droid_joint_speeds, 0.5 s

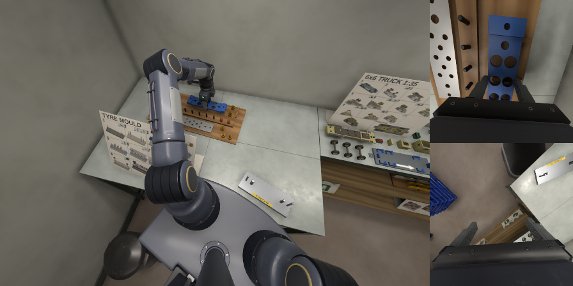R joints -16 -3 -39 97 -21 78 -4, 332 -429 1158, 1 0 -100, 29 96 0, 110. L joints 35 60 14 62 -37 55 -82, 552 455 827, -1 0 -100, 96 28 -1, 59. Torso joints 579. Base. Head 35 61. Camera 27 38 1574, 39 27 -88, 57 -82 0

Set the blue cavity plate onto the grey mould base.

[0.00, 0.00, 0.00, 0.00, 0.00, 0.00, 0.00, 0.00, -0.14, -0.46, 0.05, 0.62, -0.03, -0.05, 0.32, 0.56, -0.001, 0.000, 0.000, 0.000, 0.00, 0.00]
